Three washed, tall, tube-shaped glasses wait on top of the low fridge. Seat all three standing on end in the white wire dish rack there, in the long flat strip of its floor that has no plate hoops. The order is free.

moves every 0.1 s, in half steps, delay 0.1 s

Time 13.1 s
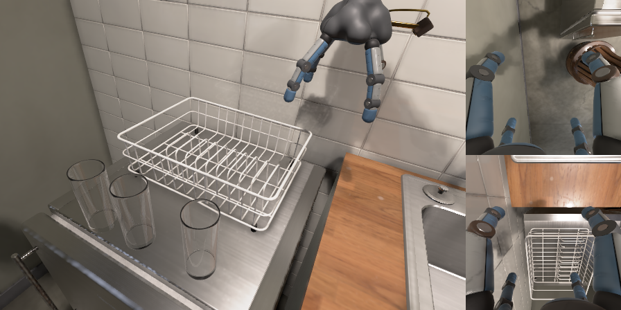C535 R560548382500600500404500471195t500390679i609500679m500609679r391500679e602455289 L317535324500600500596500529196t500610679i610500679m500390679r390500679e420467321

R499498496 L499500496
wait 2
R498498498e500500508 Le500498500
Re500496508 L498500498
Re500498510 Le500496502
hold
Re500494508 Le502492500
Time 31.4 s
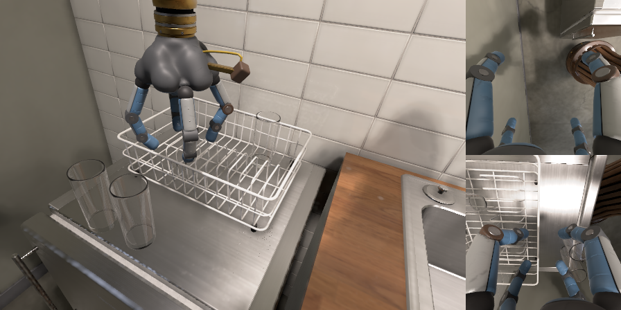C535 R476564348500600500406501467088t500446679i554500679m500554679r447500679e566447335 L317535324500600500596500529196t500610679i610500679m500390679r390500679e418438321

R427510429
R439514441
R454520454
R474520473
R487518486
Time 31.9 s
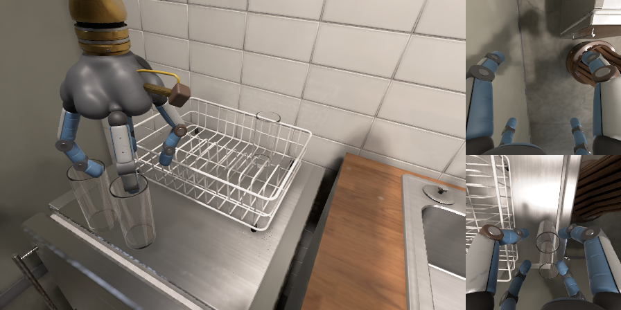C535 R460568332501600500406501466088t500446679i554500679m500554679r447500679e555459338 L317535324500600500596500529196t500610679i610500679m500390679r390500679e418438321

hold
R499502496
R499498496
hold
hold
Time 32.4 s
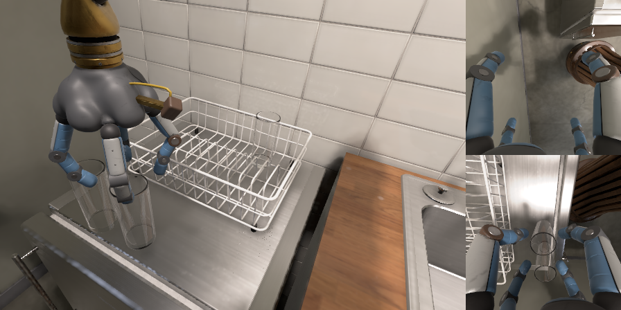C535 R459570332500600500406500466088t500446679i554500679m500554679r447500679e555460338 L317535324500600500596500529196t500610679i610500679m500390679r390500679e418438321

hold
R500506498
R500514498
R500528498500498500500
R500540498
R500546498
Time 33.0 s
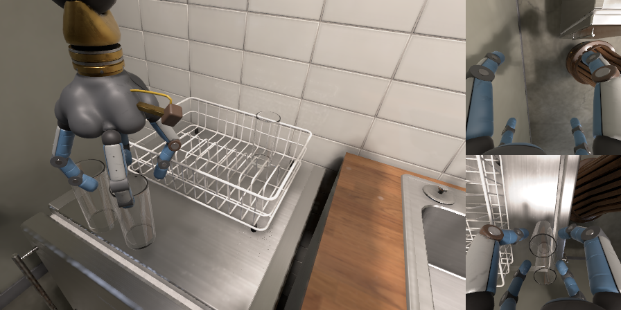C535 R459575332500600500406500465088t500446679i554500679m500554679r447500679e554463337 L317535324500600500596500529196t500610679i610500679m500390679r390500679e418438321

R500544498
R500532498
R500520498500500502500
hold
hold
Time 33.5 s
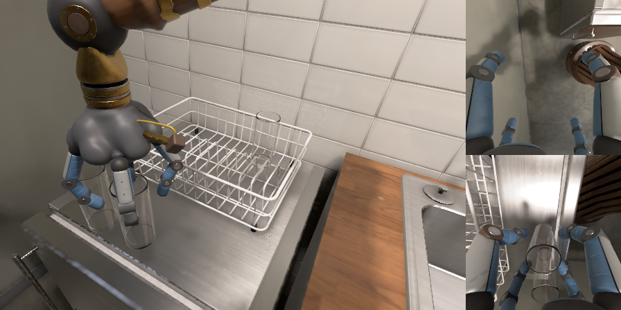C535 R459584332500600500406500465088t500446679i554500679m500554679r447500679e553467335 L317535324500600500596500529196t500610679i610500679m500390679r390500679e418438321

hold
Rt500505500i494500500m500495500r506500500
hold
Rt500505500i494500500m500495500r506500500
Rt500505500i493500500m500495500r506500500
